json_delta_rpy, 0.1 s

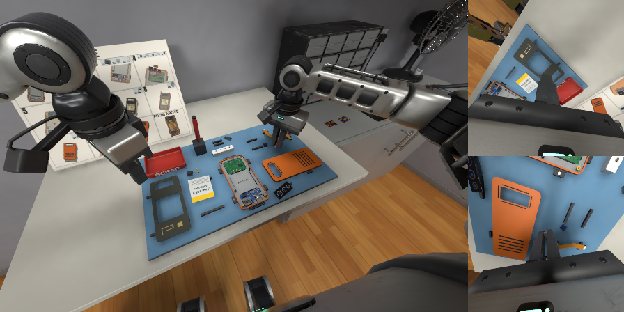R 454 -248 45, 0 0 -100, 79 62 1, 6. L 348 107 140, 0 0 -100, 78 63 0, 0. Base. Head -15 47. Camera 117 -20 405, 65 -17 -74, -26 -97 0

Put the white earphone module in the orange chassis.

{"right": {"position": {"x": -18.1, "y": 12.9, "z": 4.3}, "rotation": {"roll": -0.4, "pitch": 0.1, "yaw": 7.2}, "grip": 0.05}}
